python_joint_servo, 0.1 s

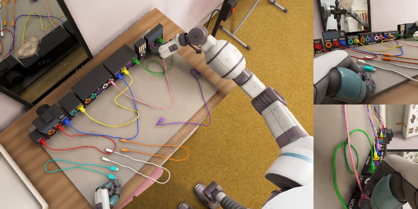R joints 47 38 -10 84 82 -57 -111, 844 -373 62, 79 1 -62, 0 100 2, 0, tips 20 46 152, 24 74 156, 9 56 79. L joints 2 14 18 126 64 -64 -14, 484 238 -6, 14 -55 -82, -94 18 -29, 0, tips 46 -80 125, 28 -56 79, 8 -50 80. Torso joints 482. Base. Camera 374 84 1095, 22 -22 -95, -70 -71 0
right.servo_j([0.823, 0.665, -0.178, 1.469, 1.433, -0.998, -1.945])
right.gripper.move(0.000)
right.move_thumb(0.020, 0.046, 0.152)
right.move_index(0.024, 0.074, 0.156)
right.move_middle(0.009, 0.056, 0.079)
left.servo_j([0.030, 0.247, 0.322, 2.195, 1.121, -1.123, -0.248])
left.gripper.move(0.000)
left.move_thumb(0.046, -0.080, 0.125)
left.move_index(0.028, -0.056, 0.079)
left.move_middle(0.008, -0.050, 0.080)
torso.move(0.482)
base.move(0.000, 0.000, 0.000)

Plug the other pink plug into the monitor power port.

right.servo_j([0.821, 0.670, -0.176, 1.481, 1.430, -0.999, -1.933])
right.move_thumb(0.021, 0.046, 0.152)
right.move_index(0.025, 0.074, 0.156)
left.servo_j([0.029, 0.243, 0.321, 2.170, 1.140, -1.114, -0.269])
left.move_thumb(0.043, -0.080, 0.126)
left.move_index(0.028, -0.055, 0.079)
left.move_middle(0.007, -0.050, 0.082)
